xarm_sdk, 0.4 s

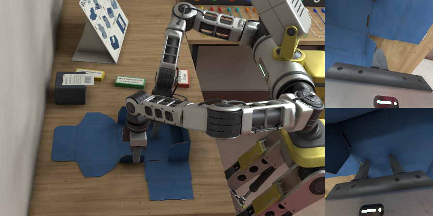R 442 -50 16, 14 0 -99, -1 100 0, 55. L 513 152 59, 1 -3 -100, -2 100 -3, 0. Base. Camera 595 1378 1093, -10 -82 -57, -99 9 5
right.set_servo_cartesian([441.8, -50.3, 16.0, 180.0, 8.1, -179.6])
right.set_gripper_position(424)
left.set_servo_cartesian([512.8, 152.4, 58.8, -178.4, 0.3, -179.1])
left.set_gripper_position(0)
base.move(0.0, 0.0, 0.0)

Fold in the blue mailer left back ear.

right.set_servo_cartesian([441.6, -50.4, 6.1, 179.9, 7.8, -179.4])
left.set_servo_cartesian([514.0, 93.9, 52.8, -164.4, 0.1, -179.1])
base.move(0.0, -0.1, 0.0)
